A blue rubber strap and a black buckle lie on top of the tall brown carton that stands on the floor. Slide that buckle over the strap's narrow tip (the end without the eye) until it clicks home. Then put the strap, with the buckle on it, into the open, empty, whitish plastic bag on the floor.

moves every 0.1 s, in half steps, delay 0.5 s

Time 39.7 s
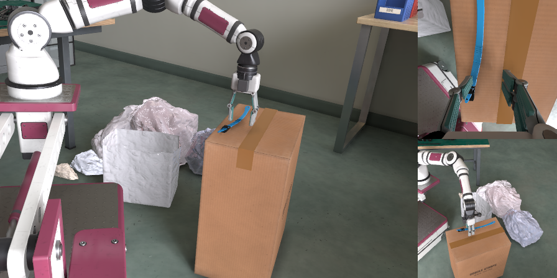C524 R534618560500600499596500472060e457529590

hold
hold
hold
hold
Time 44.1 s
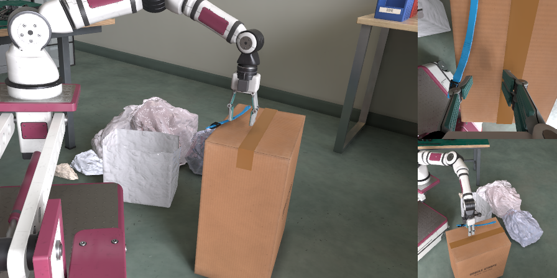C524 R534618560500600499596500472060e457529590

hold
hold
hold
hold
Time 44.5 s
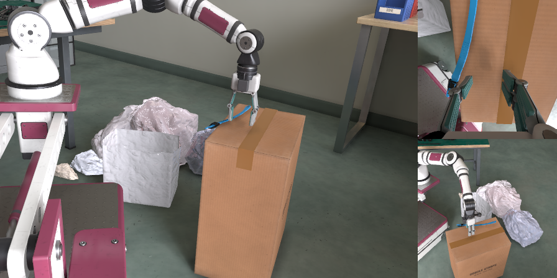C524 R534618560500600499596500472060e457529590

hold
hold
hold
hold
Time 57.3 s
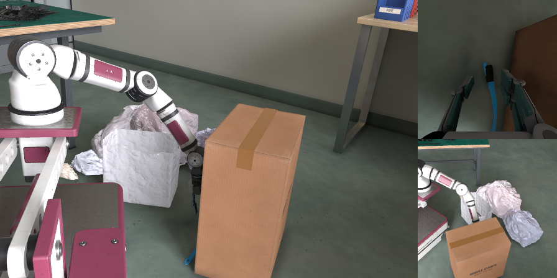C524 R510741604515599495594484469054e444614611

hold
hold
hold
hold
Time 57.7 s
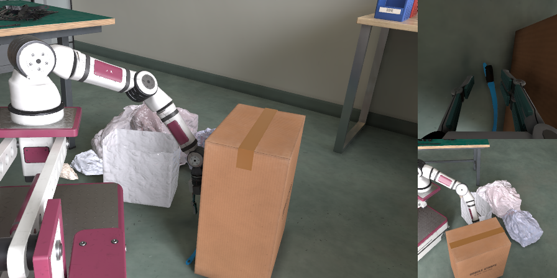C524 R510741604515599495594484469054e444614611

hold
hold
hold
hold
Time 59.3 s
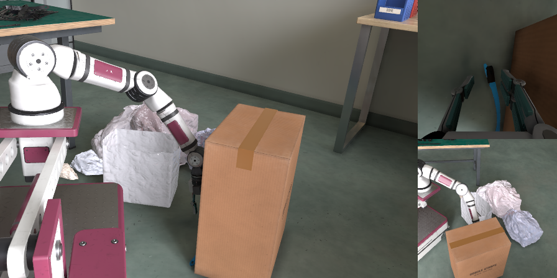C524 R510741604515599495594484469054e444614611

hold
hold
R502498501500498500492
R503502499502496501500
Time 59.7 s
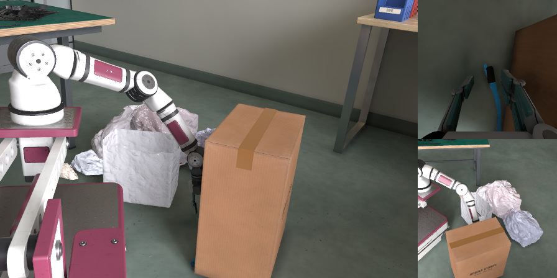C524 R510741604515599495594484469054e444614611

R504504495502494501500
R506504496500492500500
R505506498500492500500
R504506495500492500500
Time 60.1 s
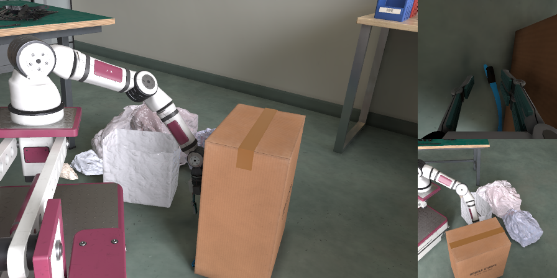C524 R510741604515599495594484470054e444614611

R504506495500492500500
R505504498502492501500
R506506496502492501500
R506506496500492500500
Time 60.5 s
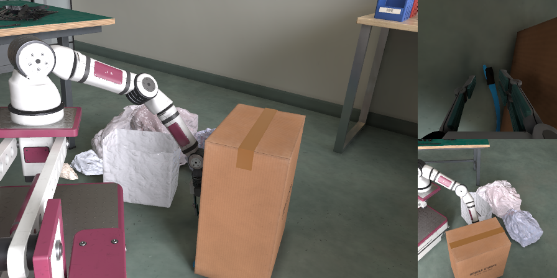C524 R511743604515599496595485475046e445615609

R503506497500492500500
R503504499502494501500
R503506497502496501500
R503506499500496500500
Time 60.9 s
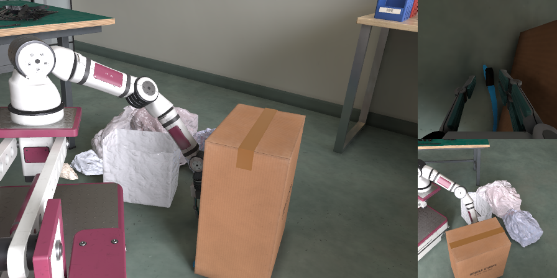C524 R512745603514599498597485480046e446618606

R500508500
R500508500
R501508498
R500506500
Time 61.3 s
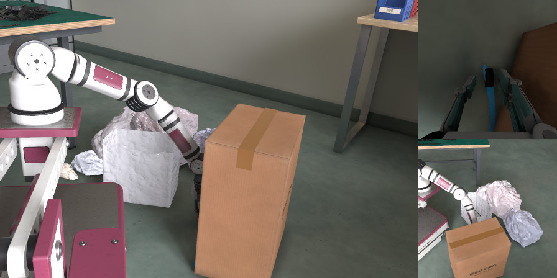C524 R513747602514599499598486485046e446621604

R498506499
R499506502
R500508500
R500496500
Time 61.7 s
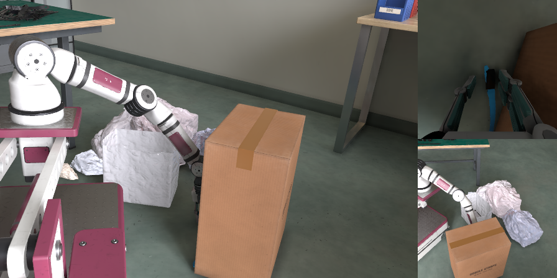C524 R513750602514599498598486486046e445624601

hold
hold
hold
hold
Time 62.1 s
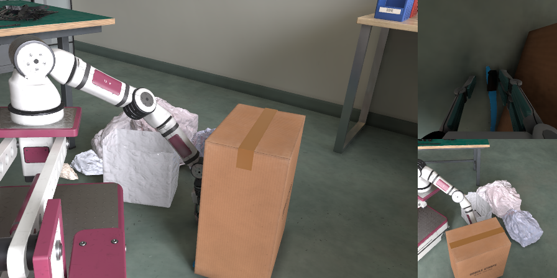C524 R513751602514599498598486487046e445627600

hold
hold
R500498500500500500469
hold
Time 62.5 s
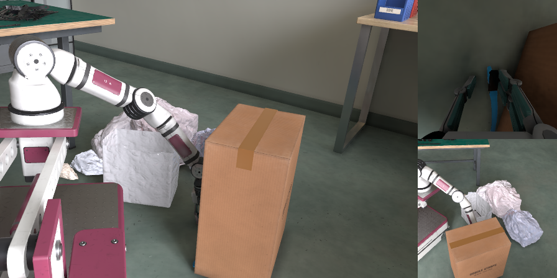C524 R513751602514599498598486487046e445627600

hold
hold
hold
hold
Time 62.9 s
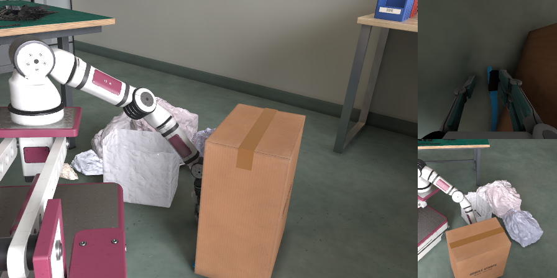C524 R513751602514599498598486487046e445626600

R500496500501500498492
hold
hold
hold
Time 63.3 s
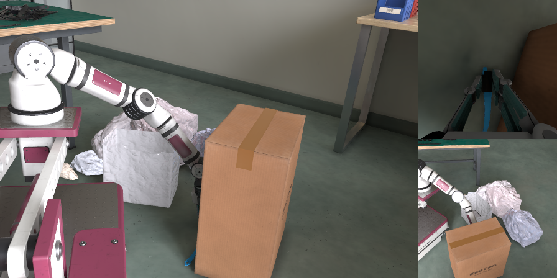C524 R513751602514599498598486487021e445627599

hold
R495468496
R490440494
R487426495
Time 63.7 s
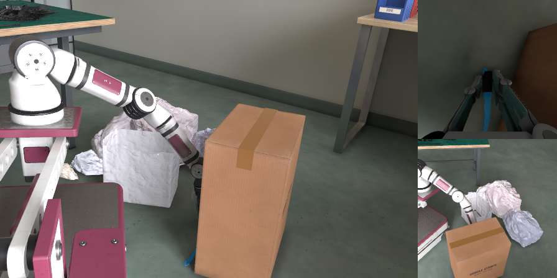C524 R513751602515599498598485487020e445626600

R485428490499502504500
R483414487500502506500
R482398485502502507500
R483390483501504509500
R482386480501504509500
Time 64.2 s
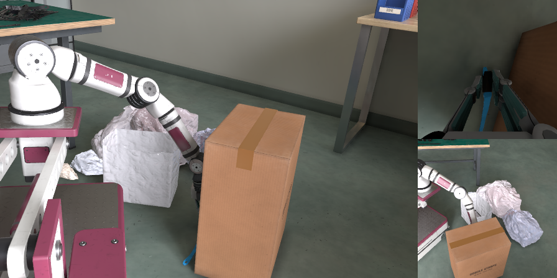C524 R512744601515599499598485487020e447618605

R482388480501504509500
R484388479501504509500
R484388479500504511500
R486384480501504509500e487410501
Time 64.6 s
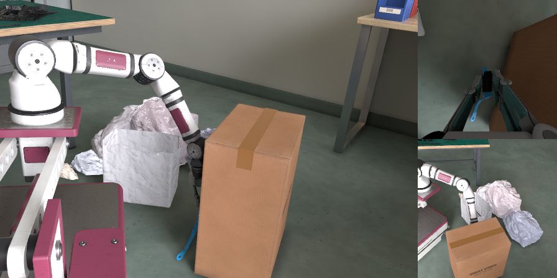C524 R508725598512599499598488485020e451596610

R488386480499504508500e484412496
R493386480500502506500e479420498
R497386480500502504500e475424499
R502386479500502504500
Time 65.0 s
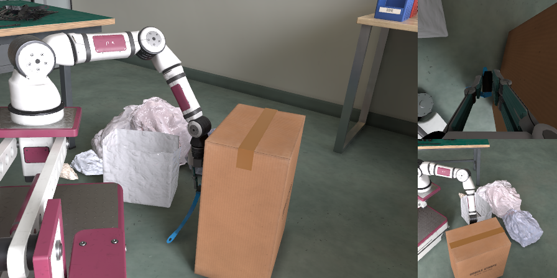C524 R504702595506600500598494482020e451574612

R503384480
R507386481
R509386482
R507390481
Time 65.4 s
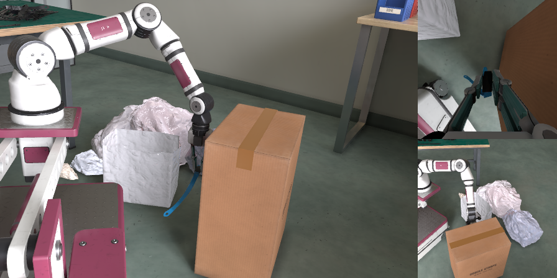C524 R502678591501600501598499480020e447554612

R508386479
R510386480
R509386482
R507388481
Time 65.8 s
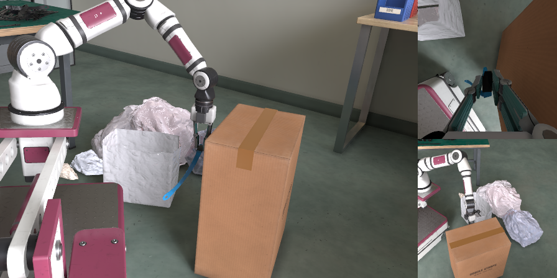C524 R503654587500600501598500480020e441538610

R507390481
R507390481
R507388481
R507388481
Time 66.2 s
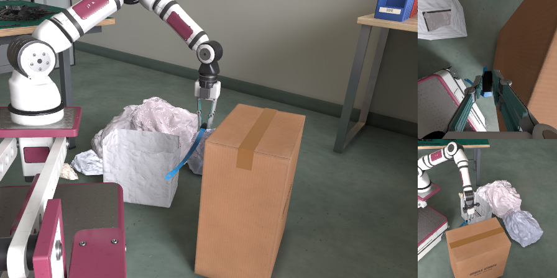C524 R505630583500600501598500480020e434526607

R507390481
R508388479
R510392480
R514394480
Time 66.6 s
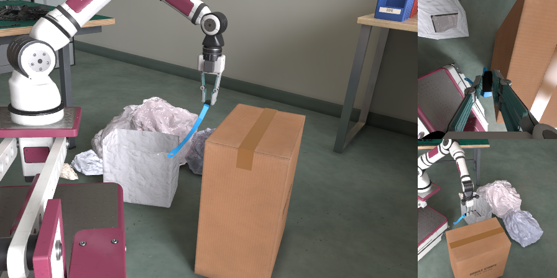C524 R507607579500600501598500480020e429516603

R533414470
R553436462500500500500
R568460457
R574474458500500500500
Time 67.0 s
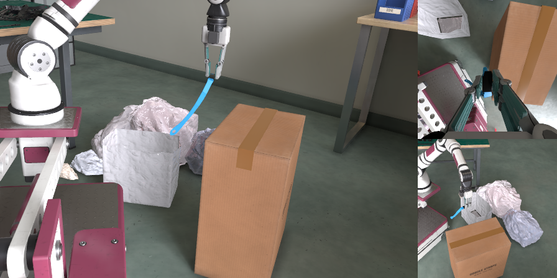C524 R508583575500600501598500480020e425509597

R571484461
R563488464
R550490470
R525496484
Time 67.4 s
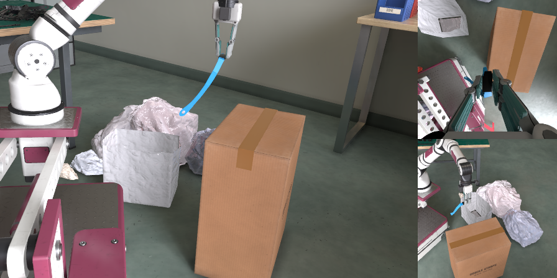C524 R517566569500600500598500480020e430510590

hold
hold
hold
hold
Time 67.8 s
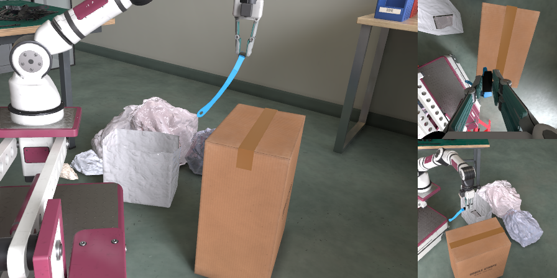C524 R531562561499600500598500480020e447523576

hold
R499496497
hold
hold
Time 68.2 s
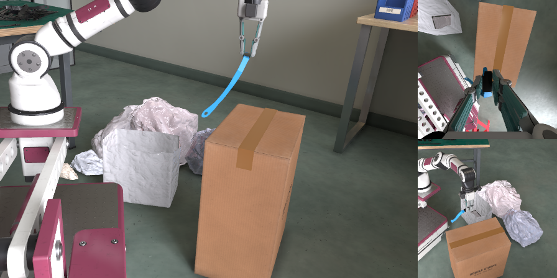C524 R533562560500600500598500480020e451527571

hold
hold
hold
hold
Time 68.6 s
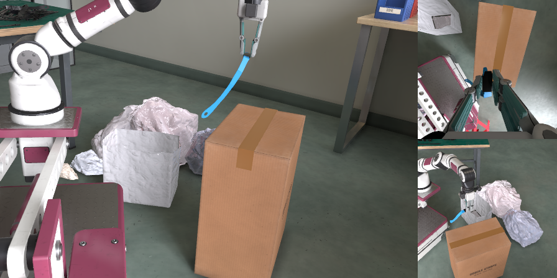C524 R533562560500600500598500480020e451527571

hold
hold
hold
hold
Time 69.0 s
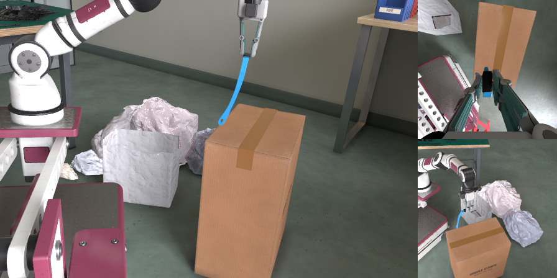C524 R533562560500600500598500480020e451527571

hold
hold
R510516495
R520536493
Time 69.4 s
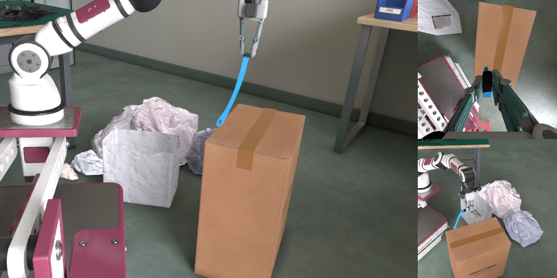C524 R533562560500600500598500480020e451527571

R523546500
R522542515
R518534532
R513526550
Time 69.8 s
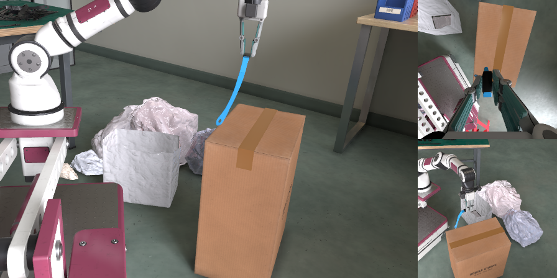C524 R534562560500600500598500480020e451527571

R510522557
R510524557501500498500
R511530556
R511538556
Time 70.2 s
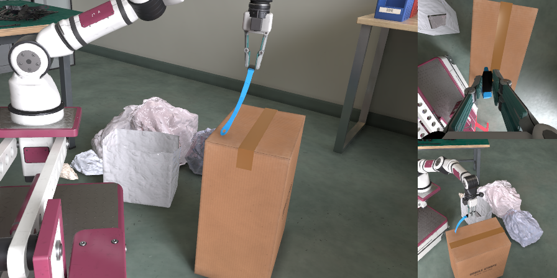C524 R539573561500600500598501480020e454533570

R511544549
R509550549
R510556542
R507558537
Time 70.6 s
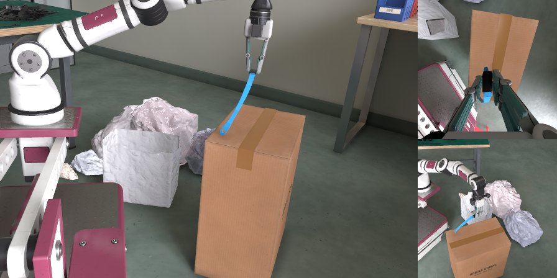C524 R541579574500600500598500480020e456537575

R507560533
R505558527
R504556523
R504552519
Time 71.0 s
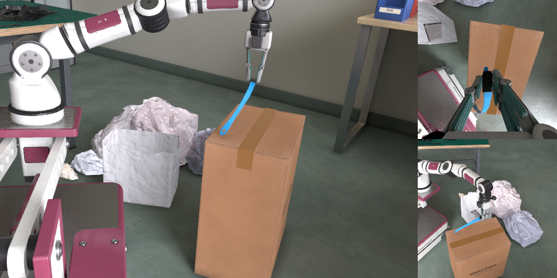C524 R544590585500600500598500480020e457543580

R502550516
R501548513
R502538507
R500528504
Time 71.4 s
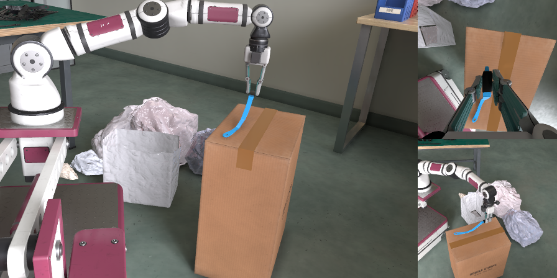C524 R545604592500600500598500480020e458548586

R499524502
R501522503
R500512500
hold
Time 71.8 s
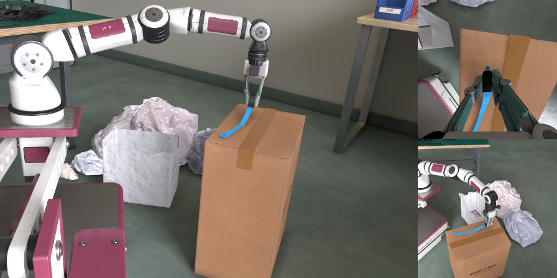C524 R546615596500600500598500480020e458553590

hold
hold
hold
hold
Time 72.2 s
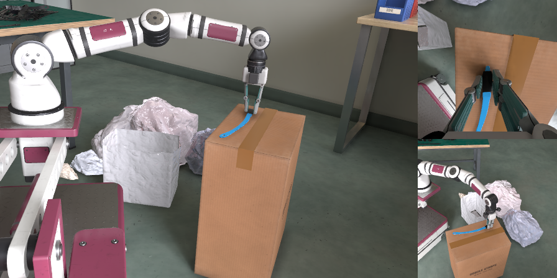C524 R546621596500600500598500480020e458556591

hold
hold
hold
hold
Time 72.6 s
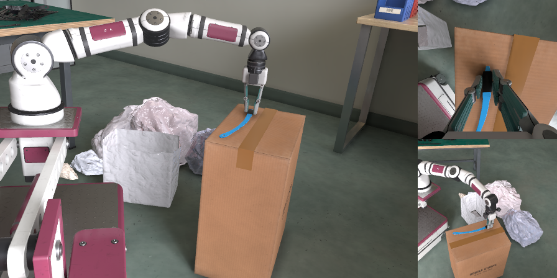C524 R546621596500600500598500480020e458556592

hold
hold
hold
hold
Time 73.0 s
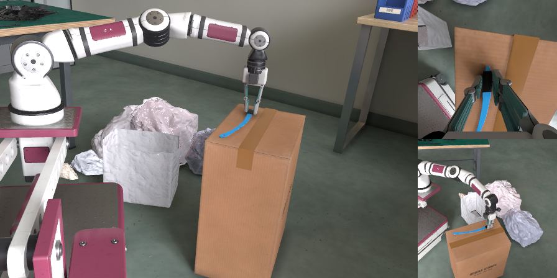C524 R546621596500600500598500480020e458556591

hold
R500492496514500497490
R498486493530500494500
R497484492534500494500
R497484490534500494500
R497484490535500492500
R498484489535500492500
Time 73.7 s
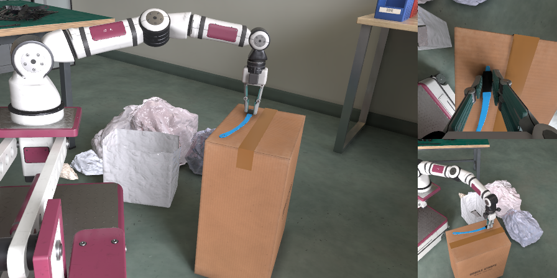C524 R546621596500600500598500480020e458556591

R498486489536500495500
R496488488534500494500
R497488486537500493500
R496488488535500492500
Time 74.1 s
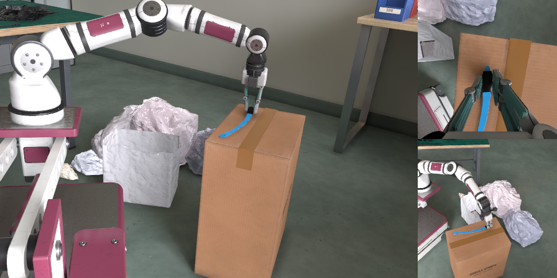C524 R546619595505597523598500480020e456547588

R497490486534500494500
R497490486534498494500
R495494485535498492500
R495494485537500493500
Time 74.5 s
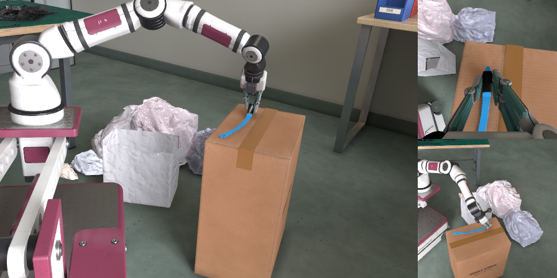C524 R545617593510587548598500479020e456540580

R497494486536500495500
R497494486533500493500
R497496490521500495500
hold
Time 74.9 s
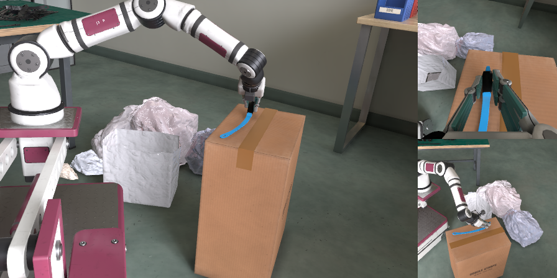C524 R545616590514571569598500480020e458539570

hold
hold
hold
hold
